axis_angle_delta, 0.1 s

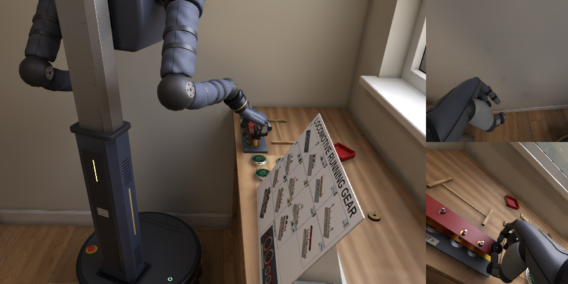R 201 -421 811, 2 -1 -100, 38 -92 2, 14, tips 19 28 106, 18 68 108, 7 45 69, -10 42 62, -21 41 56. L 204 317 749, 0 0 -100, -70 -72 0, 10, tips 15 -29 124, 15 -64 126, 6 -44 74, -10 -40 66, -22 -39 59. Base. Camera -894 -719 1418, 80 34 -49, 40 -92 1

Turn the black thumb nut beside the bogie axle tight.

right position: 0.0 0.0 0.0; gripper: 1.2; thumb: -1.2 0.1 0.0; index: 1.2 -0.3 0.0; middle: 0.0 0.0 0.0; ring: 0.0 0.0 -0.1; little: 0.0 0.0 0.0
left thumb: 0.0 0.0 0.0; index: 0.0 0.0 -0.1; middle: 0.0 0.0 -0.1; ring: 0.0 0.0 0.0; little: 0.0 0.0 0.0
